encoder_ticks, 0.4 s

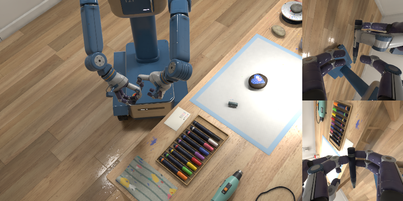R joints 136 -9 81 63 -44 70, 685 -26 892, 33 58 -75, -17 -74 -65, 10, tips 0 -15 129, 12 11 130, -12 12 130. L joints 118 -7 42 42 -89 64, 645 14 909, -25 -60 -76, -35 -68 65, 30, tips 0 24 130, 12 -23 130, -12 -23 130. Torso joints 567. Camera 1429 87 1984, -56 -4 -83, 5 100 -8
3597,1944,2974,2767,1549,2848,10,0,-15,129,12,11,130,-12,12,130,3387,1969,2525,2521,1038,2773,30,0,24,130,12,-23,130,-12,-23,130,567

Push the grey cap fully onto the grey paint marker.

3596,1944,2973,2767,1549,2849,0,0,-3,122,12,2,125,-12,1,125,3469,2042,2627,2382,1093,2525,30,0,25,129,12,-24,131,-12,-23,130,567
